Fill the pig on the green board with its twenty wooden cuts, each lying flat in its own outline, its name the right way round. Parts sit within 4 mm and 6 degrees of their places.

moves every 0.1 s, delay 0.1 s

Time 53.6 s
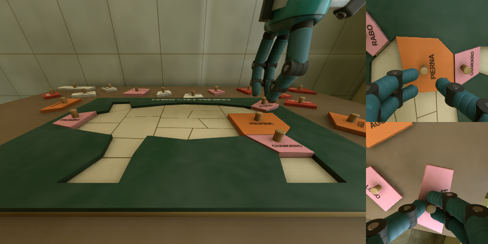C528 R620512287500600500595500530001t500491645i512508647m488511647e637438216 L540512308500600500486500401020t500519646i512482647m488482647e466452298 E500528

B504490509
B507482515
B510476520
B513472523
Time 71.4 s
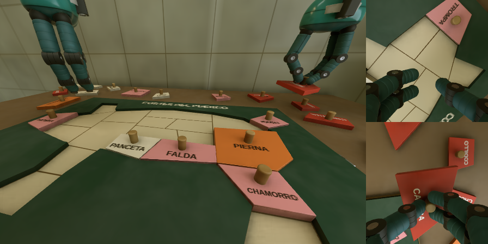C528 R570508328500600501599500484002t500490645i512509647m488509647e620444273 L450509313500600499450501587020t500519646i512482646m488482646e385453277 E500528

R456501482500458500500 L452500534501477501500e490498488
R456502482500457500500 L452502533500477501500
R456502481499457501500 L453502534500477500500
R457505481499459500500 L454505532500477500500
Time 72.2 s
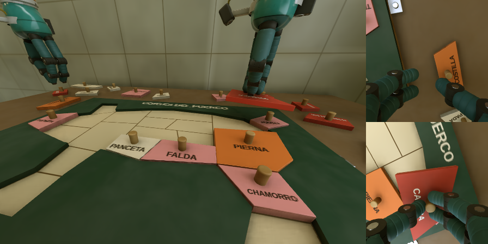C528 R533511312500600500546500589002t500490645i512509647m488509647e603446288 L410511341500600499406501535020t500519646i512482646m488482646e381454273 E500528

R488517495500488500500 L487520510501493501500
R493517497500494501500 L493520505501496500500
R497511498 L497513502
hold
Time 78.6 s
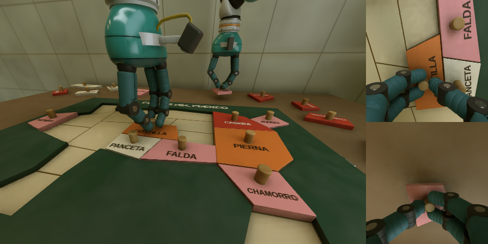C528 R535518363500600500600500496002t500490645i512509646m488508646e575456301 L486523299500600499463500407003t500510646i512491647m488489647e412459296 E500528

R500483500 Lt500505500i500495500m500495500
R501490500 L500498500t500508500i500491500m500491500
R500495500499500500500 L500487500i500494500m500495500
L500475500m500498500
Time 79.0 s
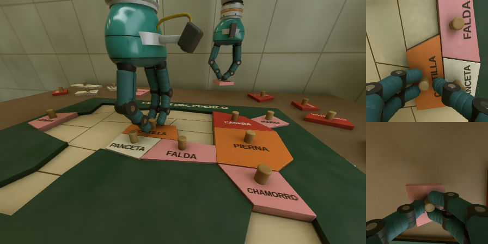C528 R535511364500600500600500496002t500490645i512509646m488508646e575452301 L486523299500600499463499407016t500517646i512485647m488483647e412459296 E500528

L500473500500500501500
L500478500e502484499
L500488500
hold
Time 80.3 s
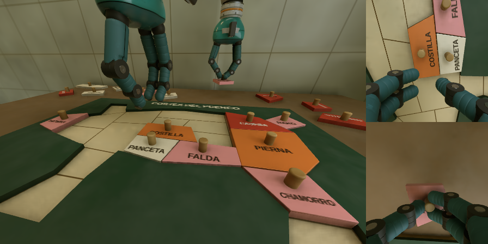C528 R535511363500600500600500496002t500490645i512509646m488508646e576452301 L486512299500600499463499407020t500519646i512482647m488482647e413451295 E500528

B505531500
B505533500
B506535500
B506536500
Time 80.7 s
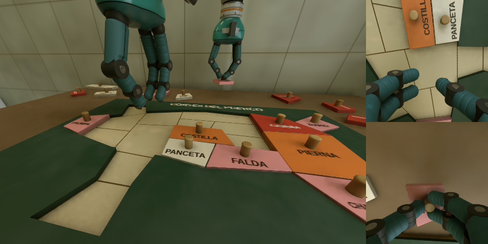C528 R535511363500600500600500496002t500490645i512509646m488508646e576452301 L486512299500600499463499407020t500519646i512482647m488482647e414451295 E500528

B506536501
B506536501
B506535500
B505532500
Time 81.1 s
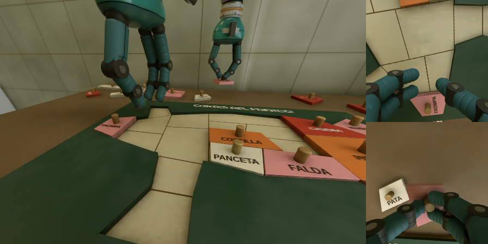C528 R535511363500600500600500496002t500490645i512509646m488508646e577452301 L486512299500600499463499407020t500519646i512482647m488482647e414451295 E500528

B505529500
R501500500 B504527500
B504523500
B503518500
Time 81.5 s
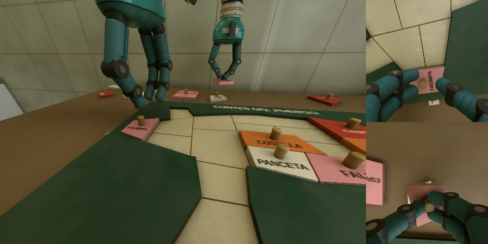C528 R535511364500600500600500496002t500490645i512509646m488508646e576452301 L486512299500600499463499407020t500519646i512482647m488482647e413451295 E500528

B502514500
B502510500
hold
hold
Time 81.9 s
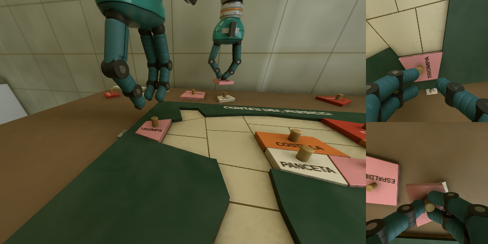C528 R535511364500600500600500496002t500490645i512509646m488508646e575452301 L486512299500600499463499407020t500519646i512482647m488482647e412451295 E500528

hold
hold
hold
hold
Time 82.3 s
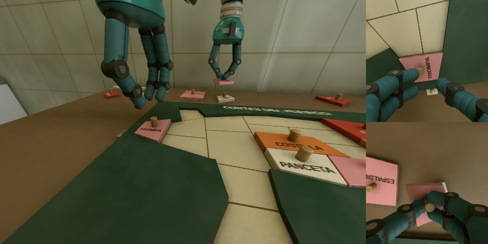C528 R535511364500600500600500496002t500490645i512509646m488508646e574452301 L486512299500600499463499407020t500519646i512482647m488482647e412451295 E500528

hold
hold
R496499495 L496499509500499500500
R491498488 L492498519500498500500
R486497482 L487496530500496500500
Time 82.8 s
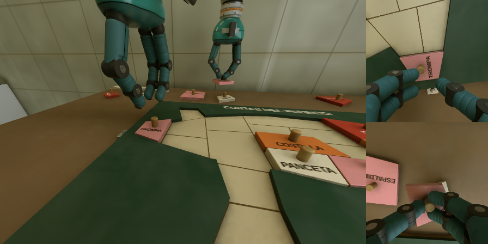C528 R534511363500600500600500496002t500490645i512509646m488508646e575452301 L486512300500600499464499407020t500519646i512482647m488482647e411451295 E500528

R482497476500499500500 L484496540500495500500
R479497471 L481496549500494500500
R476498467 L478497554500493500500
R475499466499499501500 L477498556500492500500
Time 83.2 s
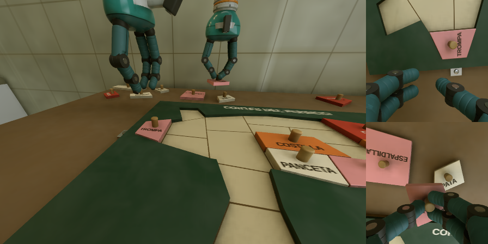C528 R526510352500600500600500497002t500490645i512509646m488508646e579449300 L479510317500600499471499404020t500519646i512482647m488482647e408452294 E500528

R474500466 L477500557500492500500e507500503
R474501466500499500500 L477501557501493500500
R474501466500499500500 L478502556501493500500
R476502468 L479505552500493500500
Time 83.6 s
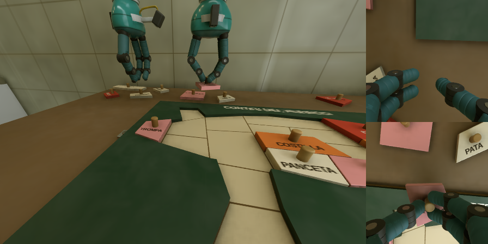C528 R515510337500600500600500498002t500490645i512509646m488508646e579448299 L469510343501600499482499402020t500519646i512482647m488482647e411453295 E500528

R480504472 L482507546501494501500
R484508478499499500500 L486511536501496501500
R488513484 L491515526501497500500
R493517490 L494520516
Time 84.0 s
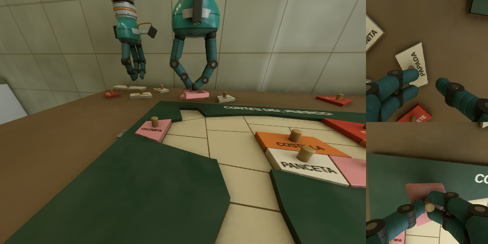C528 R506512325500600500600500499002t500490645i512509646m488508646e576448300 L460512363501600498491498400020t500519646i512482647m488482647e423457299 E500528

R497517495500500501500 L497520509501499501500
R498511498 L500513504
L501504501
hold
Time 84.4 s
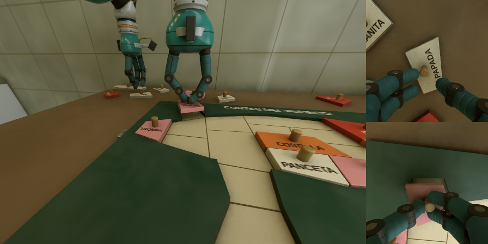C528 R504518322499600500600501499002t500490645i512509646m488508646e575451301 L459520368501600499493499400020t500519646i512482647m488482647e427461301 E500528

hold
R503502500500501500500 L502506500t500495500i500504500m500504500
R505503500500503500500 L505511500t500494500i500505500m500505500
R504503500e502497499 L505512500t500494500i500505500m500505500
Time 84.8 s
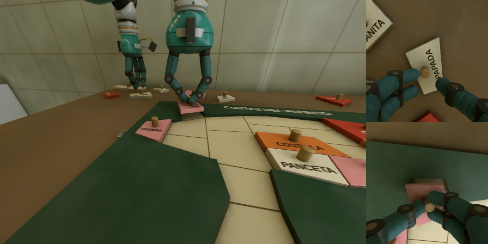C528 R504518322499600500600501499002t500490645i512509646m488508646e575451301 L459521368500600499493499400019t500519646i512483647m488483647e427461301 E500528

R502503500 L502509500t500494500i500505500m500505500
R500505500i500495498m500498500 L500506500t500494500i500505500m500505500
R500509500 L500504500t500494500i500505500m500505500
R499507502 Lt500496500i500506500m500505500
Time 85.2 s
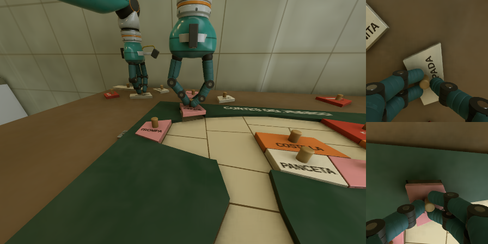C528 R505521322499600500600501497002t500490645i512509646m488508647e576451301 L460525368500600499493499400005t500511646i512489647m488489647e429464301 E500528

R499505504 L500501500t500497498i500502499m500502499
R499503503 Lt500495497i500503498m500503498
Lm500502498
Ri500497499m500497498 Lt500496498
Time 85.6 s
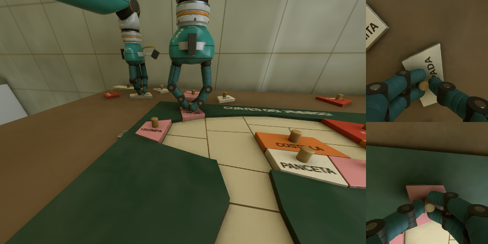C528 R505523323499600500600501497001t500490645i512509646m488507647e575453301 L460526368500600499493499400002t500510646i512490647m488490647e429464301 E500528

hold
L500498500
Rt500501500i500500499m500500499 L500487500
Rt500495500i500505500m500506500 L501475500
Rt500492500i500508500m500510500 L503472496500501500500e495482499
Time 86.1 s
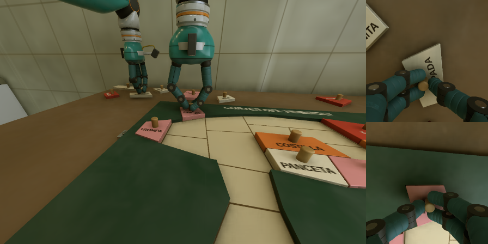C528 R505523323499600500600501497001t500490645i512509646m488507646e575453301 L460523368500600499493499400002t500509645i512490646m488490646e428463301 E500528

Rt500491501i500509501m500510501 L505475492500502500500e492483498
Rt500495501m500508501 L507481486500503500500
R500497500t500498500i500503500m500503500 L510485481500504499500
R500487500m500501500 L512491477500504500500
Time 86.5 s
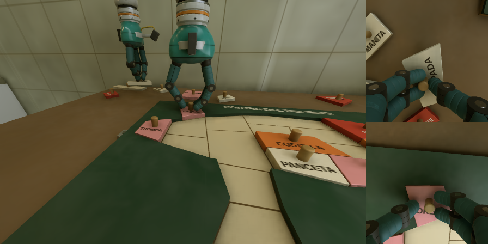C528 R505523323499600500600501497019t500481646i512517647m488517647e575452301 L462512364500600499490500400002t500509645i512490647m488490646e425456300 E500528

R501475500 L514495475500505500500
R509473502500503500500 L516496473500506500500
R519477504500507500500 L515498473499506500500
R532485507500512500500 L515498473499505500500
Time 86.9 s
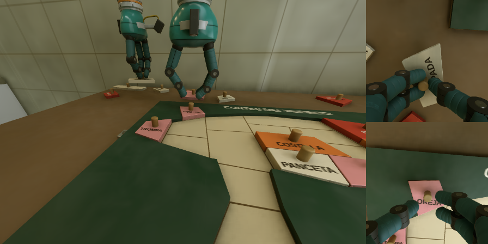C528 R507514323499600500600501495020t500481645i512518646m488518647e577448300 L468510353500600500483500402002t500509645i512490646m488490646e418454298 E500528

R542492510500515500500 L516498473500505500500e493495497
R551496512499518500500 L515498473500506500500e494494497
R557496513499521500500 L515498473499506499500
R560496514500522499500 L515499473499505499500
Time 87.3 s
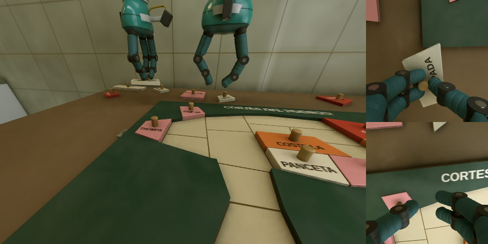C528 R524509327499600500596501473020t500481645i512518646m488518647e591446295 L475509341500600500474500403002t500509645i512490647m488490646e415452297 E500528

R560497514500522499500e535497478 L515500473500505500500
R560498514500522500500e532496477 L515500473500506500500
R560499514500522500500e528497478 L515499473500506500500
R560500514500521499500 L515500472499505500500
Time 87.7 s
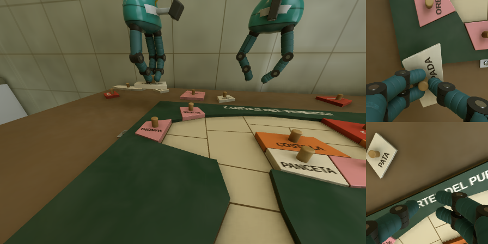C528 R551508334499600500582501442020t500481645i512518646m488518647e607444285 L482509329500600500466500406002t500509645i512490646m488490646e414452296 E500528

R559499514500521499500 L516500473499505500500
R559500513500522500500 L516501473500506500500
R560501514500522500500 L516502472500506500500
R560502514500521499500 L515502472500505500500e508497502
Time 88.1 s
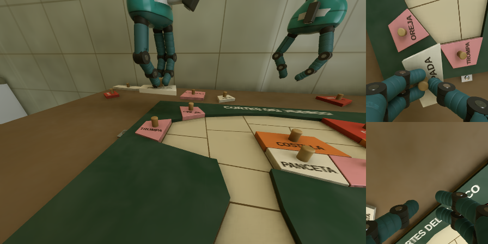C528 R577508340499600500558501419020t500481645i512518646m488518647e617445277 L488509316500600500458500409002t500509645i512490647m488490646e416452297 E500528

R560502514500521499500 L515502473499505500500
R560503514500522500500 L515502473499506500500
R559504514500521500500 L515503473500506500500
R554503512500520499500 L514503475500505500500
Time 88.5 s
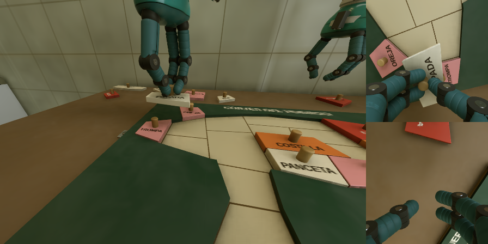C528 R604509346499600500528500404020t500481645i512518646m488518647e620447274 L495510304500600499451499413002t500509645i512490646m488490646e421452298 E500528

R547504511501518499500 L512504478499504500500
R537509509501514499500 L510508483499503499500
R527515507500510499500 L507513487500503499500
R517520505500506499500 L504518492500502500500
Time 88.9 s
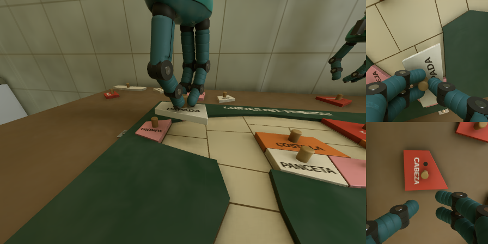C528 R625512351499600500502500400020t500481645i512518646m488518647e618451277 L501512294500600499445499416002t500509645i512490647m488490646e426453300 E500528

R509521503 L502519496
R503513501500501499500 L501512498
hold
hold
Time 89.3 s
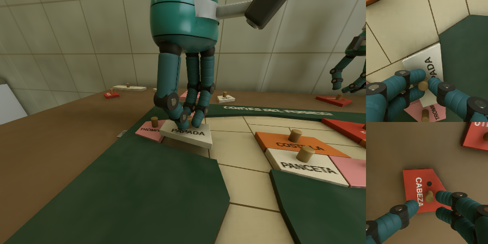C528 R630519352499600500496500400020t500481645i512518646m488518647e617455279 L502519292500600499444499417002t500509645i512490647m488490646e428457300 E500528

hold
R501506499t500504500i500497500m500496500 L500502500
R501512499t500505500i500496500m500495500e500500499 L499504500
R501513499m500495500e500502500 L499505500
